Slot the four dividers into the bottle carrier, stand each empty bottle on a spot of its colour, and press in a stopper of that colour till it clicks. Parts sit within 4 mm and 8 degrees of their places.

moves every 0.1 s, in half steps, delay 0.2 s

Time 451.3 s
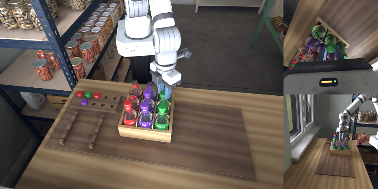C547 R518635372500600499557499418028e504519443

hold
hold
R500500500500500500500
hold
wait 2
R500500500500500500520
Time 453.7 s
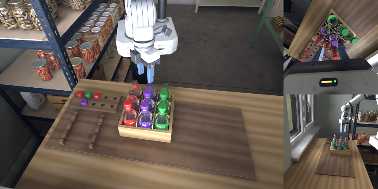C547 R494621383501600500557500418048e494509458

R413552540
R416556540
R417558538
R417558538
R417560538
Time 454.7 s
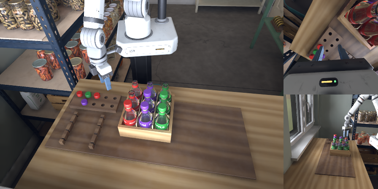C547 R452649402501600500557499418048e472514452

R444552527
R465538518
R482526509
R493514502
R497508500
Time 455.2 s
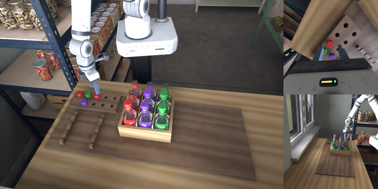C547 R439661408500600500557500418048e462521447

hold
hold
hold
R500516500
R500534500
R500544500
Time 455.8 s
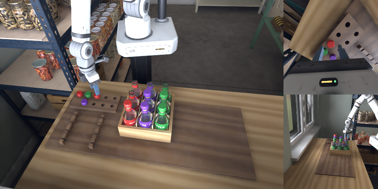C547 R439662408500600500557500418048e461522445

R500540500
R502524501
hold
hold
hold
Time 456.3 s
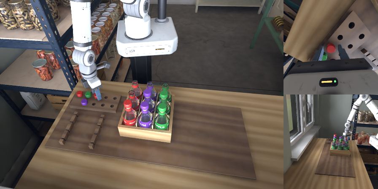C547 R439671408500600500557500418048e458527440

R500500500500500500460
R500500500500500500460
R500500500500500500460
R500500500500500500460
R500500500500500500466
hold
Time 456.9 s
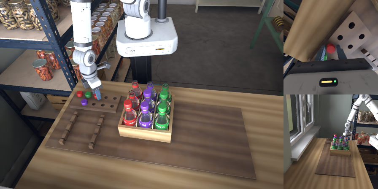C547 R439671408500600500557500418030e458527440

R500496500
R500484500
R500468500
R505438497
R513414490
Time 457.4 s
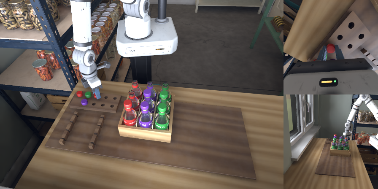C547 R439668408500600500557500418028e459525442

R532402480
R549406468
R565416458
R575426453
R583436449
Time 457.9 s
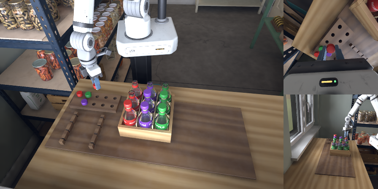C547 R447647403500600500557500418028e472513454

R587446445
R588452443
R591456443
R590460444
R584468448
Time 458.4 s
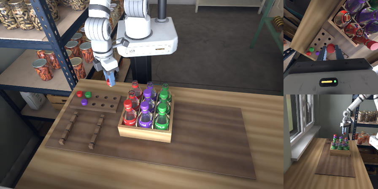C547 R471630388500600500557500418028e484510456

R564482460
R543496473
R521506487
R508508494
hold
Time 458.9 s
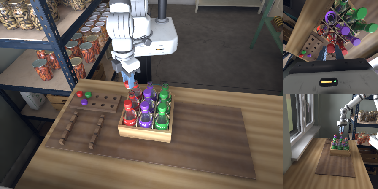C547 R486626379500600500557500418028e490512452

hold
R500500500
hold
R500502500
R499510502
R500518503
R502528501
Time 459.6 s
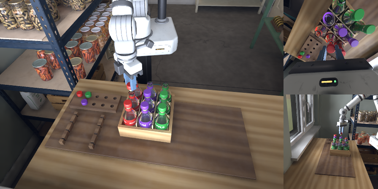C547 R486628378500600500557500418028e490512451

R500532500
R500532500
R499528502
R502524501
R500526500
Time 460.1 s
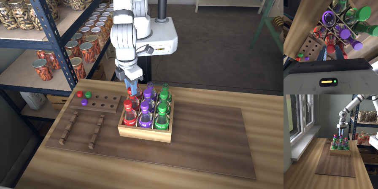C547 R486634378500600500557500418028e490515448

R500526500503500500500
hold
R500516500
R500508500
hold
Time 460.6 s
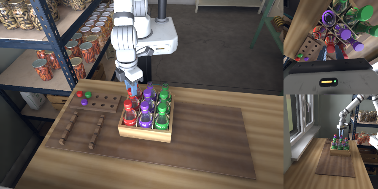C547 R486635378500600500557500418028e490515447

hold
R500500500500500500500
hold
hold
R500500500
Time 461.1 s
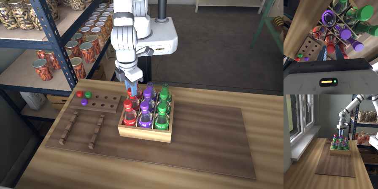C547 R486635378500600500557500418028e490515447

R500500500500500500520
hold
hold
hold
hold
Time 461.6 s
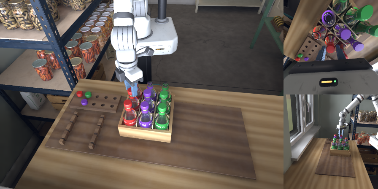C547 R486635378500600500557500418043e490515447

R500490500
R500478503
R497456503
R491438505
R468446510
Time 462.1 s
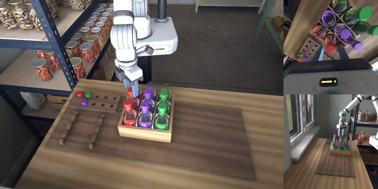C547 R486630378500600500557500418048e490513450

R444476518
R421514523
R408540528
R404556532
R405562531
